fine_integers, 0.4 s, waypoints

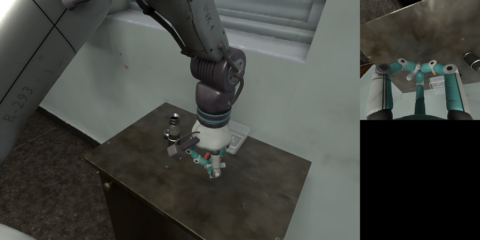R 414 -165 688, 5 -2 -100, 88 47 3, 8, tips 0 -16 111, 7 4 111, -8 4 109. Camera 58 -216 1060, 77 26 -58, 33 -94 2
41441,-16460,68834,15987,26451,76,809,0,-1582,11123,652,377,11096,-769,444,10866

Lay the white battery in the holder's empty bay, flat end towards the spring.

44632,-15558,70879,23183,19509,895,0,0,-1208,10945,173,89,10773,-727,408,10829
